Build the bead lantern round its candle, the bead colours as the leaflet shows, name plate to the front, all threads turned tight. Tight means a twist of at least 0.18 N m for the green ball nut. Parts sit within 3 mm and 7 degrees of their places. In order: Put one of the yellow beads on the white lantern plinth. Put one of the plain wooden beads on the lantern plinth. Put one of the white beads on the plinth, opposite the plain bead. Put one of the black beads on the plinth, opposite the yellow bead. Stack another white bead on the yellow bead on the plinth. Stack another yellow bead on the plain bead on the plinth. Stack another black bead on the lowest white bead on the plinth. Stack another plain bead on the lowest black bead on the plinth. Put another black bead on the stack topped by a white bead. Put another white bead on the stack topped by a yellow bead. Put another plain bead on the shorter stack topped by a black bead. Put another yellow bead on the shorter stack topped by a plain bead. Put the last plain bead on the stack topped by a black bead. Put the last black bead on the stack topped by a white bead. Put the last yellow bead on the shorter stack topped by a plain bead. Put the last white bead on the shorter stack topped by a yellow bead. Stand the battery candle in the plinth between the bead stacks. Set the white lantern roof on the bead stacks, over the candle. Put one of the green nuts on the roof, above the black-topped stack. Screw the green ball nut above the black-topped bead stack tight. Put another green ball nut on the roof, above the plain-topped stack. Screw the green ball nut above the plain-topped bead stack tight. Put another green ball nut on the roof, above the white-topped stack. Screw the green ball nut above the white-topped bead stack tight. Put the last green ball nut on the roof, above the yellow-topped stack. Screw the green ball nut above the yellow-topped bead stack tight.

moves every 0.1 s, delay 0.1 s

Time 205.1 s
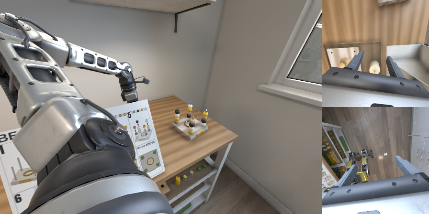C530 R599508181500600500547500412110e549480136 L465582373518598504519500402066e421500314 E562530

L460509481499507504500
L468510485499505503500
L478513490500503502500
L487515494
L494513497
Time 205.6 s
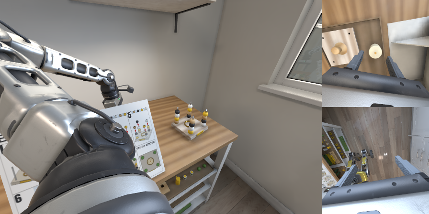C530 R599508181500600500547500412110e549480136 L450588366515599502511500401066e417501306 E562530

L499510499499500501500
hold
hold
L500500500
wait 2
L502505500
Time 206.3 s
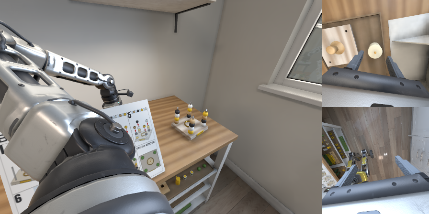C530 R599508181500600500547500412110e549480136 L449591366514599501511500401066e417501307 E562530

L503511500
L502518500
L500522500
L500520500
L500515500
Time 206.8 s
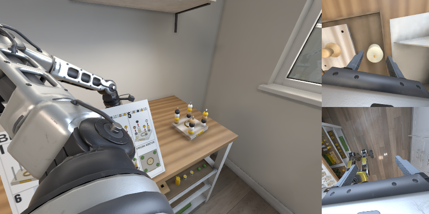C530 R599508181500600500547500412110e549480136 L450599366514599501511499401066e418504312 E562530

L500510500
L500506501
hold
hold
L500500499501500500464
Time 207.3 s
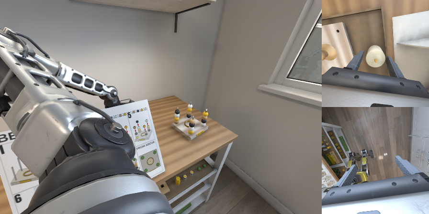C530 R599508181500600500547500412110e549480136 L450603366514599501511500401066e418505313 E562530

hold
hold
hold
L500499500
L500494500
L500486500
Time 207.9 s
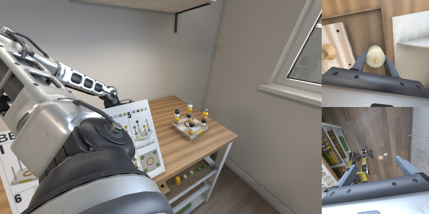C530 R599508181500600500547500412110e549480136 L450603366514599502511500401048e418505312 E562530

L500474500
L501465502
L504464505499498500500e499492490
L509469509499495500500
L516478515500493500500
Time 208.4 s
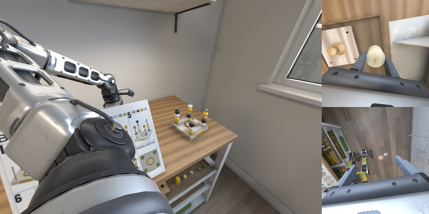C530 R599508181500600500547500412110e549480136 L451589367514599502512500401048e417501308 E562530

L523486521500490500500
L533488524500489499500
L540487524500489500500
L545486520501489500500
L547486517501490500500
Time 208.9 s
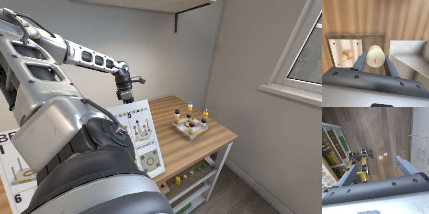C530 R599508181500600500547500412110e549480136 L466579378513599504530500405048e425499317 E562530

L548486514500492500500
L549486512500494499500
L549486510501495499500
L549486508501495499500
L550486506500495499500
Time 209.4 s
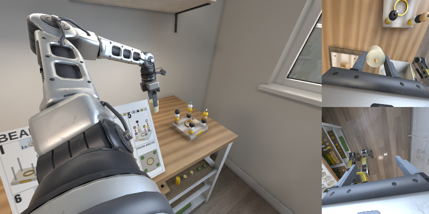C530 R599508181500600500547500412110e549480136 L493572385512599506544500410048e438500331 E562530

L550486506500496500500
L550486505501497500500
L551486503501498499500
L551486502500498499500
L549488501500498499500
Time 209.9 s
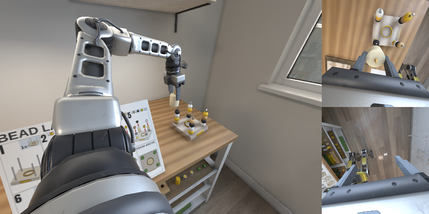C530 R599508181500600500547500412110e549480136 L523564388511599507551500414048e464498340 E562530

L544496500
L535505500501499499500
L523515501
L512521501
L504518500
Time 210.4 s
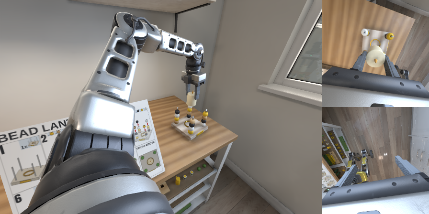C530 R599508181500600500547500412110e549480136 L541565388512599507553500415048e478498341 E562530

L501511500
L500505500
hold
hold
hold
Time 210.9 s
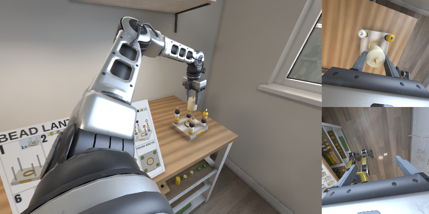C530 R599508181500600500547500412110e549480136 L542571388512599508553500415048e480500342 E562530

hold
L500505500
L500512500
L499522500
L499530500
L500533500
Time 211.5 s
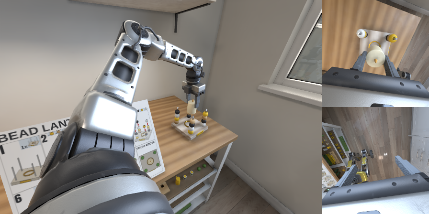C530 R599508181500600500547500412110e549480136 L542580388512599507553500415048e481503344 E562530

L500532501
L500529500
L500525500
L500519500
L500512500
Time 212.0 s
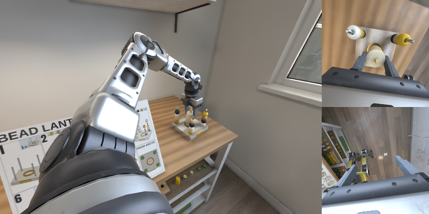C530 R599508181500600500547500412110e549480136 L542596389512599507553500415048e484509346 E562530

L500507500
L500506500
L500505500
L500504500
L500503500
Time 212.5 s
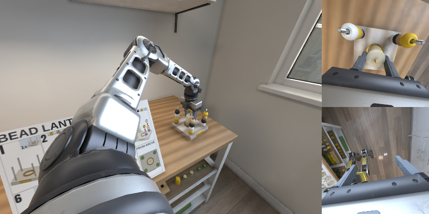C530 R599508181500600500547500412110e549480136 L542599389512599507553500415048e484510346 E562530

hold
hold
L500500500500500500514
hold
hold
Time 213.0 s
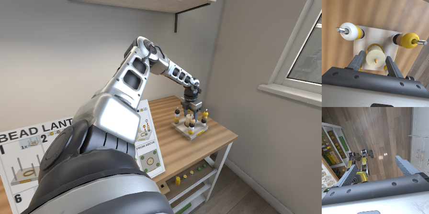C530 R599508181500600500547500412110e549480136 L542599389512599507553500415062e485511346 E562530

hold
L500499500
L500493500
L499485500
L496473500500499500500
L491464501500497500484
L480467504501494499500
